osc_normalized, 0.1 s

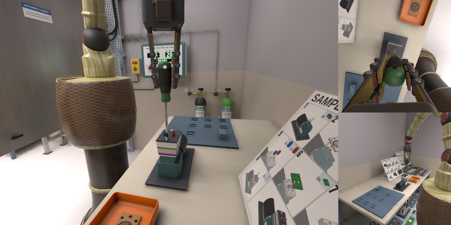R 402 -478 297, -1 0 -100, -100 -8 1, 30. Camera 426 -908 336, -4 96 -28, 100 3 -3

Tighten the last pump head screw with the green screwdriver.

[0.004, 0.000, -0.001, -0.002, 0.006, -0.346, 1.00]
